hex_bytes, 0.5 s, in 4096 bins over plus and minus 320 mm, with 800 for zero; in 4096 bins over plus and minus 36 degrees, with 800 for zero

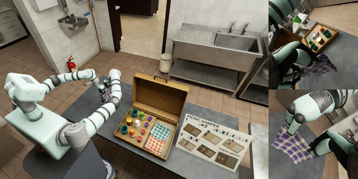R -277 877 933, 0 100 0, -89 0 45, 0, tips 13 28 105, 19 41 105, 3 42 106. L -315 875 860, 0 100 0, -89 0 45, 0, tips 13 -30 105, 19 -42 105, 3 -42 106. Base. Camera 1944, -3 70 71, 100 5 0

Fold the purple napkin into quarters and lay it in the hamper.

800802800800800800FFF8008008008008008008008008007FF802801800800800FFF8008008008008008008008008007DE510804
